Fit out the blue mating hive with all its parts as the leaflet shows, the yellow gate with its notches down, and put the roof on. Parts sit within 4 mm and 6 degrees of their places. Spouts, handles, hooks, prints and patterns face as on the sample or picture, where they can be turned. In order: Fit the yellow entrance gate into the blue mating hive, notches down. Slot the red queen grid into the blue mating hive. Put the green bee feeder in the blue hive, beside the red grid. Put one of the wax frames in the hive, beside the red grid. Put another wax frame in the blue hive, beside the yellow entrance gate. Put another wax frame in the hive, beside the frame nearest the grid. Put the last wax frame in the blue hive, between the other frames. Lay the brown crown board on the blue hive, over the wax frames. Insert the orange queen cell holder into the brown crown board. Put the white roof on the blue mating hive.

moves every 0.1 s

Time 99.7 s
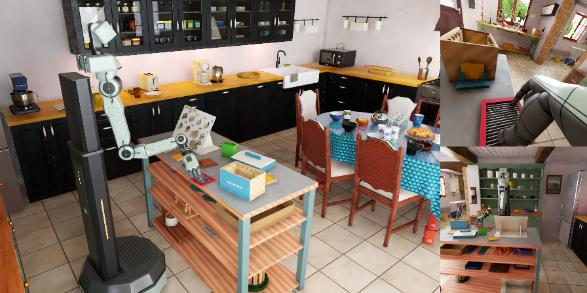C522 R466743713535594505515499401046t523510649i521599650m508552587r487548577e353704729

R492504494
R492504494m500500501
R493504496
R496504497
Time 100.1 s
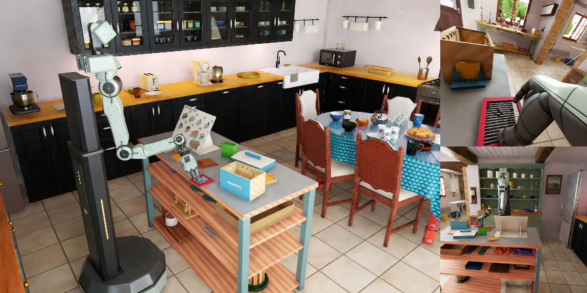C522 R464744711535594505515499401047t524510649i520600650m508552588r487549578e351704728

hold
Rt496498499
hold
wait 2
R498497499t496504500i499498500
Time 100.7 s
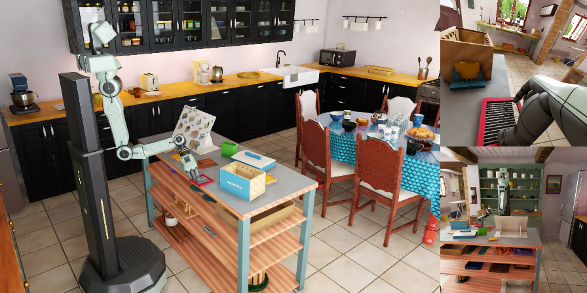C522 R463743710534594504515499401047t523509648i520600650m508552588r487549578e351704728

R498489499t497509500i500493500m500500499r500500499
R498483498504502499500t499515499i501486499m500500496r500500497
R495481496510505497500t500518498i501482498r500500496
R491485493515508496500t499499500i499501500m500500503r500500503
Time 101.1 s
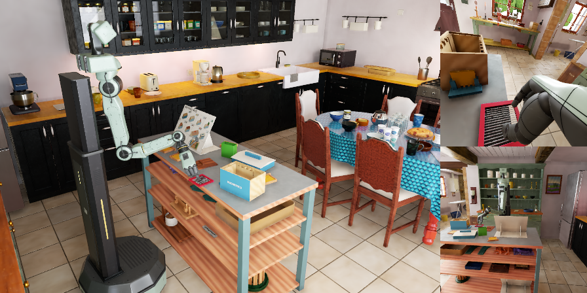C522 R462736709537592512510509401023t520526647i521584649m508552584r487549575e351704728

R493493494511506497500t500496501i499503501m500500505
Rt500498501i499501501r500500504
R501500500501501500500t500506500
R501500501t500506500i500496500
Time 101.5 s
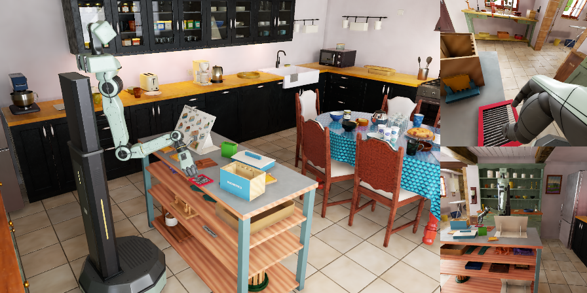C522 R461735708540590517505516401026t520524648i520587650m508552589r487549580e350704728

Rt499505500i500495500
Rt499504500
Rt500503500i500496500
Rt501500500i500499500
Rt501505499i501493499m500500499r500500499
